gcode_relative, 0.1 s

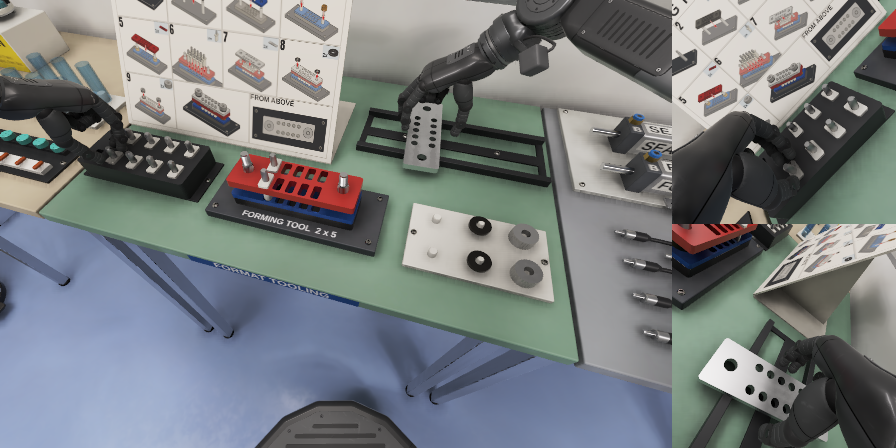R 627 -173 42, 0 0 -100, 28 96 0, 72, tips 15 3 124, 24 90 125, 6 90 125, -10 40 66, -22 39 60. L 544 363 61, 6 -4 -100, -85 52 -7, 18, tips 15 -30 124, 24 -64 126, 6 -63 125, -9 -41 66, -21 -39 60. Camera 161 1 394, 58 0 -82, 0 -100 0

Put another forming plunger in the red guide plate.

T2 G91 G1 X0.0 Y0.0 Z0.0 A0.0 B0.0 C0.0 S17.4
T2 M100 (thumb) 0.1 -1.8 0.0
T2 M100 (index) 0.0 2.0 0.0
T2 M100 (middle) 0.0 1.0 0.0
